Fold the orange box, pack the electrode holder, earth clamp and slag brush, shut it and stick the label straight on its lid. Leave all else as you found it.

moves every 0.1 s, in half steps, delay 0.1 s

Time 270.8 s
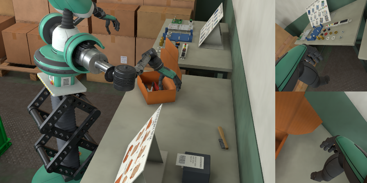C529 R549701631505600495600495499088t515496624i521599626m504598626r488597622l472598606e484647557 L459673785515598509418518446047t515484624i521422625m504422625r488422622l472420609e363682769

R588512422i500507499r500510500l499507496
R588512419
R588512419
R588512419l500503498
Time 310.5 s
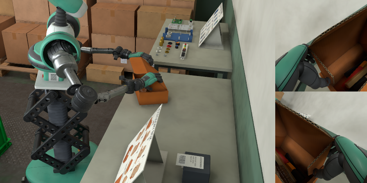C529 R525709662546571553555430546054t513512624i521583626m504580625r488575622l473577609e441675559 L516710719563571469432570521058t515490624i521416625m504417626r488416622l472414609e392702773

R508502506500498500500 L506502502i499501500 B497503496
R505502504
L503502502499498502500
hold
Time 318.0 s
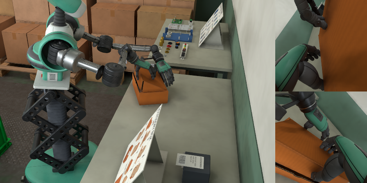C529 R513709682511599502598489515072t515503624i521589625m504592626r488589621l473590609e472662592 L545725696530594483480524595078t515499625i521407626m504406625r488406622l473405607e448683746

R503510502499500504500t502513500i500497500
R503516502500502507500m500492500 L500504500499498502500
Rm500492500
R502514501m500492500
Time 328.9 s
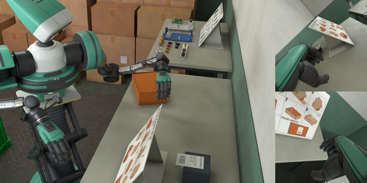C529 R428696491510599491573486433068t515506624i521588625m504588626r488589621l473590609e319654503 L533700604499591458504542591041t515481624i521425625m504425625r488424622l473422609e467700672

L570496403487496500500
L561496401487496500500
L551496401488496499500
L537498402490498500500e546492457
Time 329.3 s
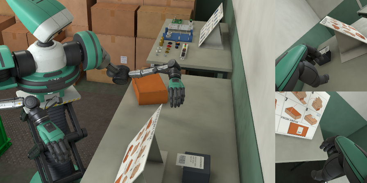C529 R428696491510599491573486433068t515506624i521588625m504588626r488589621l473590609e319654503 L546699584499587450502550587041t515481624i521425625m504425625r488424622l473422609e480698663

L523498404490498500500e538494461
L511498407491498498500
L501498410493498500500
L494498412493498500500
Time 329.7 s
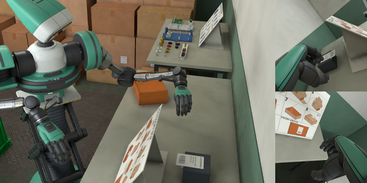C529 R428696491510599491573486433068t515506624i521588625m504588626r488589621l473590609e319654503 L550699566499584446501554584041t515481624i521425625m504425625r488424622l473422609e487698655

L489498413
L486498413494498501500
L488498415494498501500
L488500415493498500500
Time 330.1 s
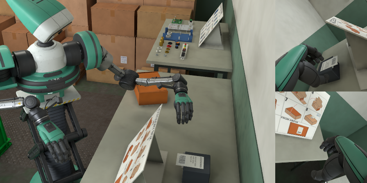C529 R428696491510599491573486433068t515506624i521588625m504588626r488589621l473590609e319654503 L548699549500582443500557582041t515481624i521425625m504425625r488424622l473422609e490698646

L490498431
L492498464
hold
hold
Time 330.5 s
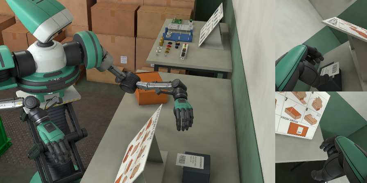C529 R428696491510599491573486433068t515506624i521588625m504588626r488589621l473590609e319654503 L547699540500581442500558581041t515481624i521425625m504425625r488424622l473422609e491699641

hold
hold
hold
L497496500
hold
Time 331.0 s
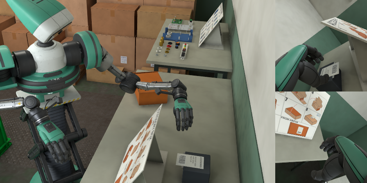C529 R428696491510599491573486433068t515506624i521588625m504588626r488589621l473590609e319654503 L546699540500581441500559581041t515481624i521425625m504425625r488424622l473422609e490699641

hold
hold
L499538492473500499500t500496500i500504500m500504500r500504500l500504500
L497578485446498498500i500501500m500501500
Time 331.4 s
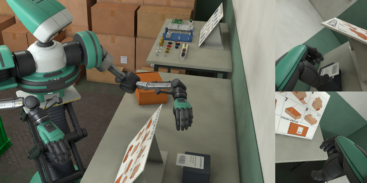C529 R428696491510599491573486433068t515506624i521588625m504588626r488589621l473590609e319654503 L546700539501577436500564577040t515481624i521426625m504425625r488425622l473423609e488701640

L496602476437498500500t500499500i500501500m500501500r500502500l500501500
L498590466444498500500t500499500i500501500r500501500l500502500
L498566453466498499500t500494499i500504500m500502500
L497544448486498499500t499500500i500499500m500499500
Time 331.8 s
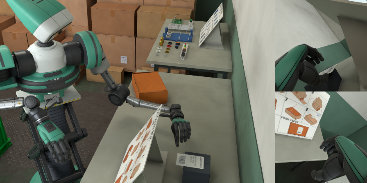C529 R428696491510599491573486433068t515506624i521588625m504588626r488589621l473590609e319654503 L546717532501548412499588548035t515477624i521428625m504426625r488428622l473426609e475711624

L499524449t500495499i500502500m500502500
L500512454t500502500i500500501
L502504458t500498500i500502500m500501500
L501500463t501493499i500504499m500502500
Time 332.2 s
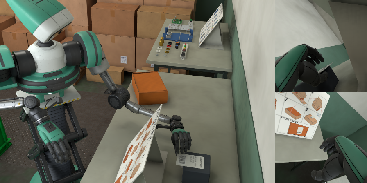C529 R428696491510599491573486433068t515506624i521588625m504588626r488589621l473590609e319654503 L546720522502547412499588547032t515475624i521429626m504428625r488428622l473427609e477709616

L498498476t500502501i500500499
Li500499500m500501500
hold
hold
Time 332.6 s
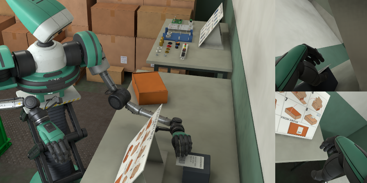C529 R428696491510599491573486433068t515506624i521588625m504588626r488589621l473590609e319654503 L546720519502547412499588547033t515477625i521429625m504429625r488428622l473427609e478708614

hold
hold
L502500501
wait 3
Lt500494499i500504500m500504500r500506500l500504500
hold
Lt500494500i500504500m500504500r500506500l500504500
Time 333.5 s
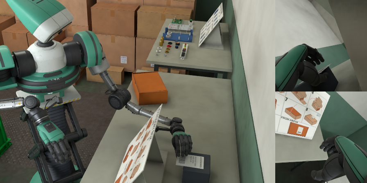C529 R428696491510599491573486433068t515506624i521588625m504588626r488589621l473590609e319654503 L546720519502547412499588547026t515473624i521432625m504432625r488432622l472430609e478708614

Li500504500m500504500r500506500l500505500
Lt500497500i500504500m500504500r500506500l500505500
Lt500496500i500504500m500504500r500506500l500506500
Lt500496500i500504500m500504500r500506500l500506500
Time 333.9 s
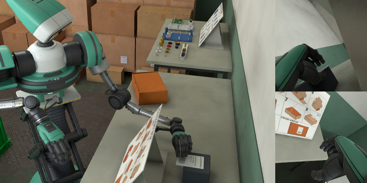C529 R428696491510599491573486433068t515506624i521588625m504588626r488589621l473590609e319654503 L546720519502547412499588547018t515469624i521437625m504437625r488439622l472435610e478708614

Lt500496500i500504500m500504500r500506500l500506500
Lt500496500i500505500m500504500r500506500l500506500
Lt500496500i500505500m500504500r500506499l500506500
Lt500496500i500505500m500504500l500506500
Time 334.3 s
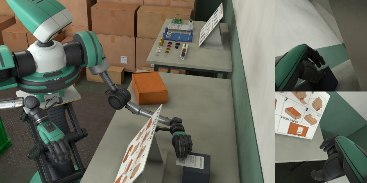C529 R428696491510599491573486433068t515506624i521588625m504588626r488589621l473590609e319654503 L546720519502547412499588547008t515465624i521442625m504441625r488447622l472443610e478708614

Lt500496500i500505500m500504500
Lt500495500i500505500m500504500r500501500
Lt500495500i500505500m500505500
Lt500500499i500500499m500505500
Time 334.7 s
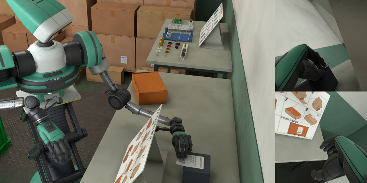C529 R428696491510599491573486433068t515506624i521588625m504588626r488589621l473590609e319654503 L546720519502547412499588547001t515462625i521446626m504446625r488449621l472447610e478708614

Lt500494497i500504498m500500499r500502500l500502500
Lt501488495i500506497m500499499
Lt501484494i499508497m500500498
Lt501486495r500502499
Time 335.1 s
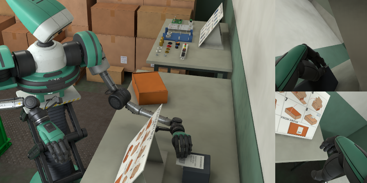C529 R428696491510599491573486433068t515506624i521588625m504588626r488589621l473590609e319654503 L546720519502547412499588547000t515460624i521446625m504447624r487450622l472449610e478708614

Lt501487496i499508497m500502499r501503499
Lt502488496
Li500509497
L502496501r500503498
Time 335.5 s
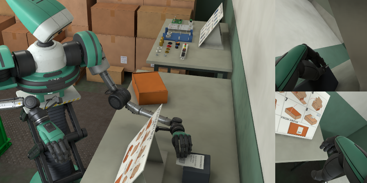C529 R428696491510599491573486433068t515506624i521588625m504588626r488589621l473590609e319654503 L546720519502547412499588547000t515459624i521446625m504447624r488450622l472449610e478708614

L503488500t501489496
L506476499
L511466499
L517460498
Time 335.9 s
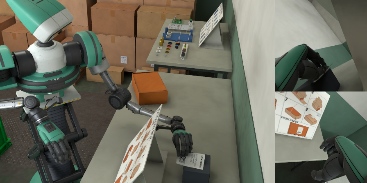C529 R428696491510599491573486433068t515506624i521588625m504588626r488589621l473590609e319654503 L548716519502547412499588547000t515458624i522447625m504447624r487451621l472449610e479707615

L518456496
L518450496
L518444496
L515438497
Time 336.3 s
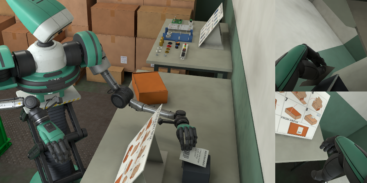C529 R428696491510599491573486433068t515506624i521588625m504588626r488589621l473590609e319654503 L551706518502547412499588547000t515458624i522447625m504447624r487451621l472449610e482705614

L511426499
L506416499e520488513
L503410500
L502428501
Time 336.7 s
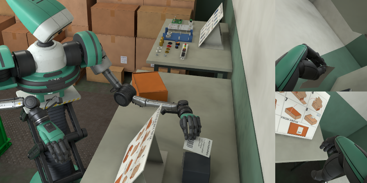C529 R428696491510599491573486433068t515506624i521588625m504588626r488589621l473590609e319654503 L553690518502548412499588548000t515458624i522447625m504447624r487451621l472449610e486702616

L500462500
hold
L500500500
hold
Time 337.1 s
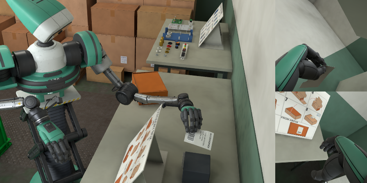C529 R428696491510599491573486433068t515506624i521588625m504588626r488589621l473590609e319654503 L553685518502547412499588547000t515458624i522447625m504447624r487451621l472449610e487702617

B499501503
B497505514
B494511529
B491516544
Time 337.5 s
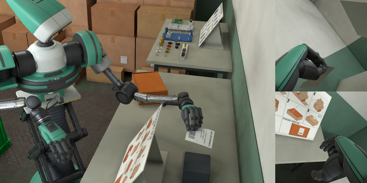C529 R433696494511599491576486436068t515506624i521588625m504588626r488589621l473590609e325654502 L557685525505548412497588548000t515458624i522447625m504447624r487451621l472449610e488702622

B489521556
Li499509496 B486524566
B484527572
B483527576
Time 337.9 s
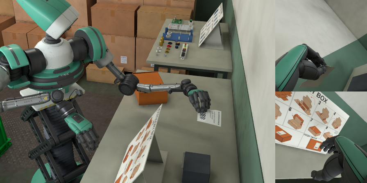C529 R459696514512599493586486451068t515506624i521588625m504588626r488589621l473590609e350654502 L574686567521547414489588546000t515458624i522447625m504447624r487451621l472449610e489702650

B484527576
B485526573
B486524566
B488520556
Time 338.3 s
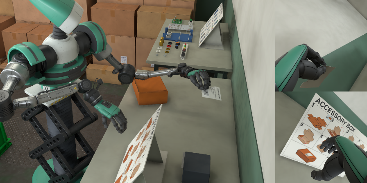C529 R482696543513599496594486470068t515506624i521588625m504588626r488589621l473590609e378654508 L584686619538547420479588542000t515458624i522447625m504447624r487451621l472449610e483702681

B491515543
B494510528
B497505514
B500504510
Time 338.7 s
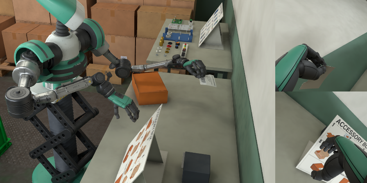C529 R490696557513599497597486478068t515506624i521588625m504588626r488589621l473590609e390654512 L585685642545547424476588540000t515458624i522447625m504447624r487451621l472449610e479702694

B501508519
B501515534
B500521549
B500526560
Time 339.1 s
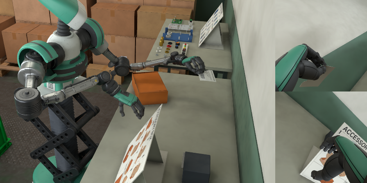C529 R499696568514599499598486487068t515506624i521588625m504588626r488589621l473590609e403654517 L586685661552547429472588539000t515458624i522447625m504447624r487451621l472449610e476702706

B500530569
B500532575
B499532577
B499531575
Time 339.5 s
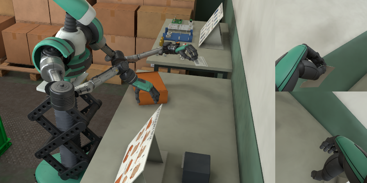C529 R517696603514599501599486507068t515506624i521588625m504588626r488589621l473590609e434654532 L583685712565547441465588532000t515458624i522447625m504447624r487451621l472449610e466702732

B500530571
B500526563
B500522551
B500516537
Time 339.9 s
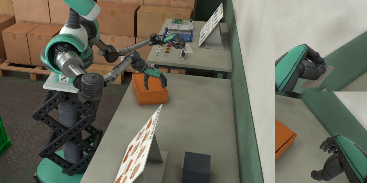C529 R526696636513599503596486525068t515506624i521588625m504588626r488589621l473590609e458654551 L571686755575547454460588525000t515458624i522447625m504447624r487451621l472449610e453702753

B501509522
hold
hold
Lt501490497i498510496m500501500r501502499
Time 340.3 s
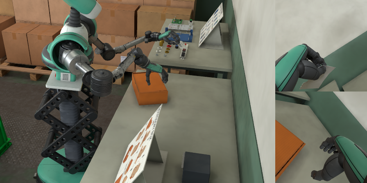C529 R527696642513599504595486529068t515506624i521588625m504588626r488589621l473590609e462654555 L568685763577547457459588523000t515458624i522447625m504447624r487451621l472449610e450702757

hold
hold
hold
hold
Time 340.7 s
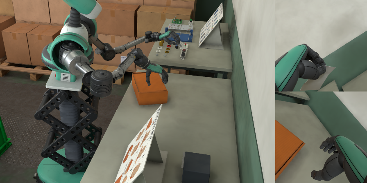C529 R527696642513599504595486529068t515506624i521588625m504588626r488589621l473590609e462654555 L568685763577547457459588523000t515458624i520447625m504447625r488452620l472449610e450702757

hold
R512506514498476503500t500505500i500494501m500496500r500495500l500495500 L476506466498510499500
R521508529495452504500t500510500i500488501m500490500r500490500l500490500 L447510434496522499500
R526510535495442504500t500512500i500487500m500488500r500488500l500488500 L433516416494528498500
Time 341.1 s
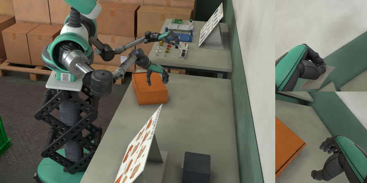C529 R529697645511599504589488544059t515510624i521583626m504585626r488585621l473585609e463654556 L562686756574547451461589525000t515458624i520447625m504447625r488452620l472449610e446705756

R525510537496440505500t500511500i500489500m500488500r500488500l500490500 L436512416494528498500r500501500
R526510535495440506500t500509499i500496499m500497499r500494500l500495500 L436514413494528498500
R526510535494440505500t500499500i500498500m500498500r500499500 L436512413494528498500
R526510535495440504500t500501500i500499500m500498500r500499500l500499500 L435514414494530498500
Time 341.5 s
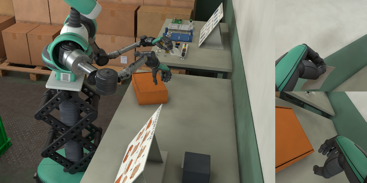C529 R534699652506600503564494577039t515521624i521573625m504575625r488575621l473576609e469654561 L548688738564544437468590529000t515458624i520447625m504447625r488451621l472449610e437711750

R526510535495440504500t501510498i500492499m500495499 L435512414494530498500
R526510535495440504500t500501500i500499500m500498500e544508554 L436514413494530498500
R525510537495440504500t500507499i500497499m500497499e545506560 L436512413494528498500
R525510537495440504500t499496501i500504500m500501500e545508570 L436512413494528498500
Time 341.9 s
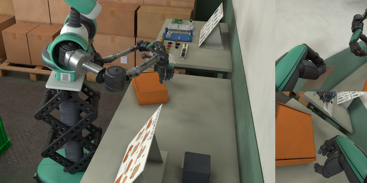C529 R539700658502600501526499596032t516524624i521570625m504572625r488574621l473575609e478656572 L534690719551540424475591532000t515458624i520447625m504447625r488451621l472449610e429715745

R522510534496444505500e542508573 L435512414494528498500
R516506522498464503500i500503501 L435512414494530498500e467508480
R508504509 L438514414496528499500e468506493
R502500501498498499500t500499500 L441512416497526498500e471502505
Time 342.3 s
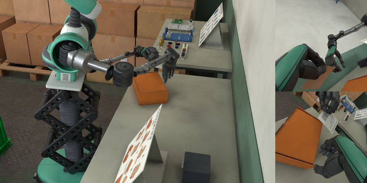C529 R542702663500600499500501600036t515522624i521573625m504573625r488574621l473575609e484656583 L520693701535537414483593533000t515458624i520447625m504447625r488451621l472449610e422717741

R500502500 L446518426497524498500e476502502
L461528449496518499500
L479536471497512500500
L493530490
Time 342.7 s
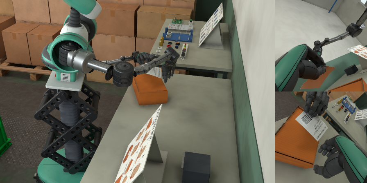C529 R541702663500600498500502600036t515521624i521573626m504573625r488574621l473575609e484656583 L511698689524535409488594533000t515458624i520447625m504447625r488451621l472449610e418717740

hold
hold
hold
hold
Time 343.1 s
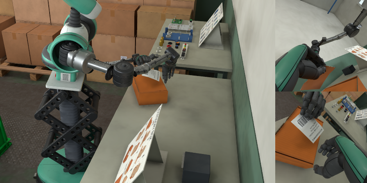C529 R541702663500600498500502600036t515521624i521573626m504573625r488574621l473575609e484656583 L510699688524535409488594533000t515458624i520447625m504447625r488451621l472449610e418717740

hold
L505502504
hold
hold
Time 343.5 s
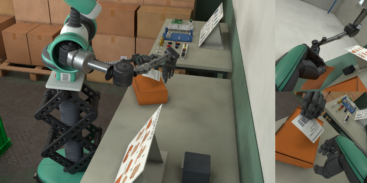C529 R541702663500600498500502600036t515521624i521573626m504573625r488574621l473575609e484656583 L511699688524535409488594533000t515458624i520447625m504447625r488451621l472449610e418717740

L503502502
hold
L503502500
L503500490506492505500
L506498476514484508500
L506496469517480511500
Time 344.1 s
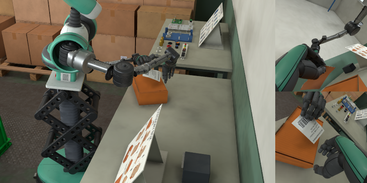C529 R541702663500600498500502600036t515521624i521573626m504573625r488574621l473575609e484656583 L511699686527540412483592537000t515458624i520447625m504447625r488451621l472449610e416717740

L509498469517480511500
L508506476514484508500
L505516484510488507500
L499526494505492504500
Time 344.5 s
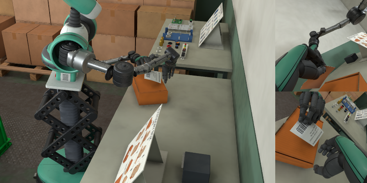C529 R541702663500600498500502600036t515521624i521573626m504573625r488574621l473575609e484656583 L513701681534550421473586543000t515458624i520447625m504447625r488451621l472449610e413717741

L495532504
L491538511
L491540511
L491540511
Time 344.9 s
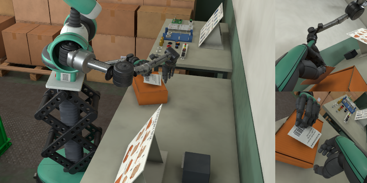C529 R541702663500600498500502600036t515521624i521573626m504573625r488574621l473575609e484656583 L511708682535551422472586543000t515458624i520447625m504447625r488451621l472449610e409717739

L491536511
L495524509
hold
hold
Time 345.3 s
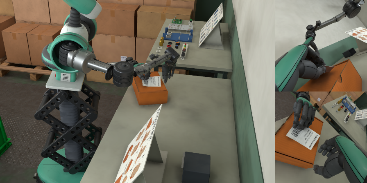C529 R541702663500600498500502600036t515521624i521573626m504573625r488574621l473575609e484656583 L510713683535551421472586543000t515458624i520447625m504447625r488451621l472449610e407717739

hold
R488502529i500499500r500497500l500498500
R473502558t501507499i500495499m500499500
R464502573t500502501i500497500r500499500
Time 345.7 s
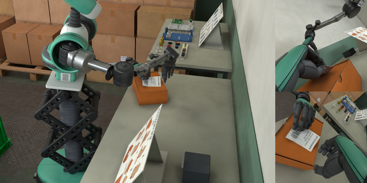C529 R539702668500600498500502600035t515522624i521571625m504572625r488571621l473574609e485657585 L510713683535551422472586543000t515458624i520447625m504447625r488451621l472449610e407717739

R465504569t500505499i500497499r500499500
R467514556t501514497i500493499m500496500
R473526542t500502500i500499500m500500501
R480536525t500495501i500502501m500499501
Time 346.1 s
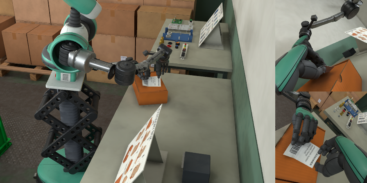C529 R532704679500600498500502600019t516533623i521565624m504570625r488571621l473573609e486658589 L510713683535551422472586543000t515458624i520447625m504447625r488451621l472449610e407717739

R486538515
R492538507e496510495
R498534503i500501500
R500532503
